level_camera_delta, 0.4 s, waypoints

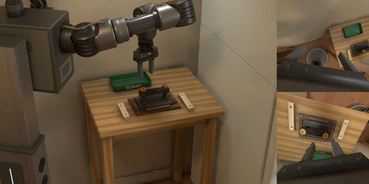R 24 953 1797, 0 100 0, -76 0 -66, 52. L -412 759 1839, 8 94 34, 98 0 -22, 110. Base. Camera 1930, -1 51 86, 100 1 0

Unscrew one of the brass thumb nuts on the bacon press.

R492530495500600500500 L500500500 B500500500
